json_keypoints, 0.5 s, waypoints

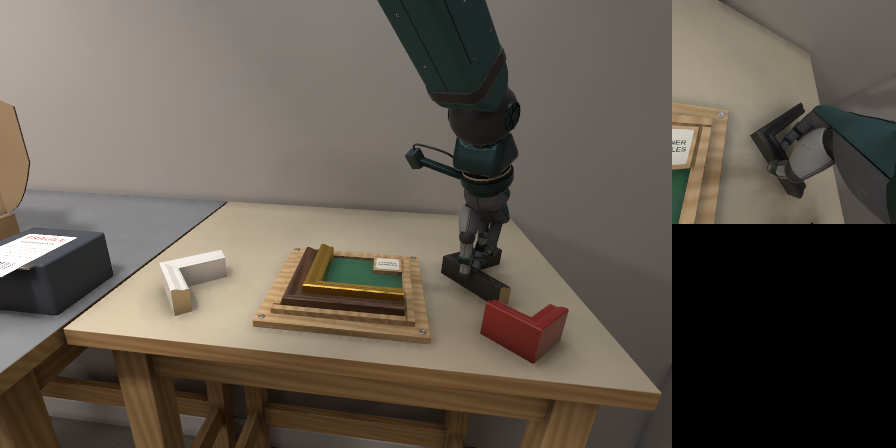R 645 -348 31, -23 9 -97, 85 -46 -24, 10, tips 15 30 125, 15 66 125, 6 43 67. Camera 98 -302 296, 89 28 -36, 31 -95 2
{"arm": {"points": [672.0, -358.4, 147.4, 631.9, -341.0, 34.7, 657.3, -354.6, 27.4], "thumb": [15.3, 29.8, 124.5], "index": [14.9, 65.5, 125.0], "middle": [6.4, 43.4, 67.5]}}

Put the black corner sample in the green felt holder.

{"arm": {"points": [664.2, -335.9, 144.9, 623.3, -358.0, 33.8, 642.5, -360.4, 29.0], "thumb": [15.3, 33.3, 123.6], "index": [15.2, 61.4, 124.2], "middle": [6.3, 43.4, 67.8]}}
